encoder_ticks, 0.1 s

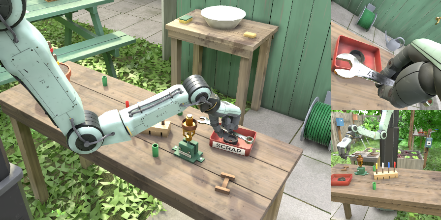R joints 44 13 96 10 -71 -20, 535 -373 153, 1 -7 -100, 91 -42 4, 0, tips 21 54 147, 31 65 150, 8 61 149, -14 52 67. Torso joints 736. Camera -406 -671 911, 72 40 -56, 48 -88 -1
2548,2196,3141,2157,1242,1818,0,21,54,147,31,65,150,8,61,149,-14,52,67,736

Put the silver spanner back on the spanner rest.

2523,2171,3140,2010,1280,2039,0,21,62,143,30,59,148,7,55,146,-14,52,67,736
